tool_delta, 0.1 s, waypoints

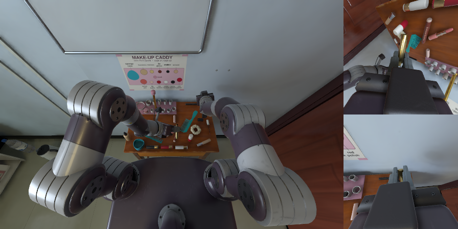R 203 603 542, 13 50 86, 97 -25 0, 15. L 25 623 308, 68 66 31, -71 50 50, 16. Base. Head 0 57. Camera 1546, 0 84 54, 100 0 0

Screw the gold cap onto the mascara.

R511428417549526510486 L499499501500501500485 B500500500 E500500
